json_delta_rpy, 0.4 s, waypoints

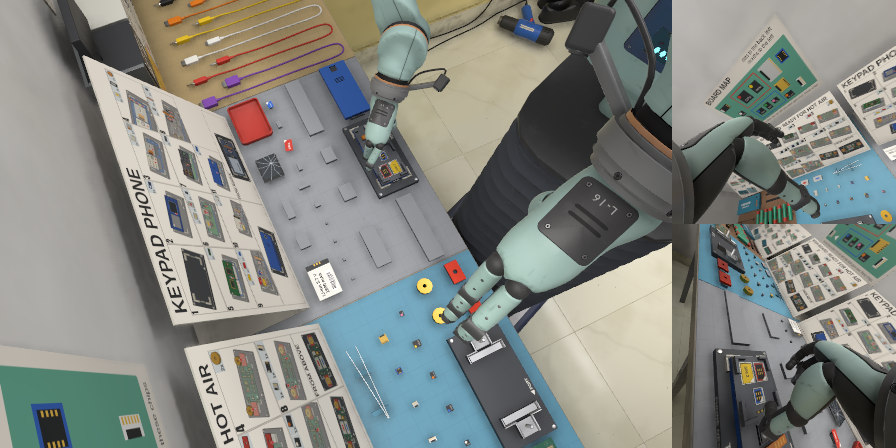R 280 -298 43, 8 5 -100, 93 34 9, 33, tips 13 8 94, 13 70 95, 5 37 63. L 471 -29 463, 0 0 -100, -100 0 0, 81, tips 13 10 103, 18 -89 104, 3 -90 105. Base. Camera 614 -52 799, -23 -25 -94, -71 70 -1

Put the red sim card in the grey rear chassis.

{"right": {"position": {"x": 23.2, "y": -45.9, "z": -0.5}, "rotation": {"roll": 1.4, "pitch": 2.4, "yaw": -15.4}, "grip": 0.12, "thumb": {"thumb_x": 1.0, "thumb_y": 16.5, "thumb_z": -2.8}, "index": {"index_x": 1.2, "index_y": -17.3, "index_z": -3.1}, "middle": {"middle_x": 0.0, "middle_y": -0.1, "middle_z": 0.3}}, "left": {"position": {"x": 0.0, "y": -0.1, "z": 0.0}}}
